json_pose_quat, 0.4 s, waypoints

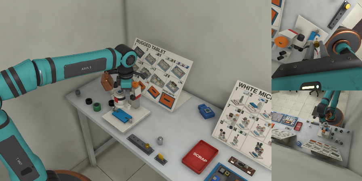R 552 -21 192, 1 0 -100, -64 -76 -1, 19. Base. Camera 28 -745 934, 49 61 -62, 77 -64 -3
{"arm": {"position": [0.552, -0.021, 0.192], "rotation": [0.001, -0.939, 0.343, -0.005], "gripper": 0.019}, "base": [0.000, 0.000, 0.000]}

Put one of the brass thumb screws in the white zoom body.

{"arm": {"position": [0.552, -0.021, 0.179], "rotation": [0.002, -0.939, 0.343, -0.005], "gripper": 0.016}}
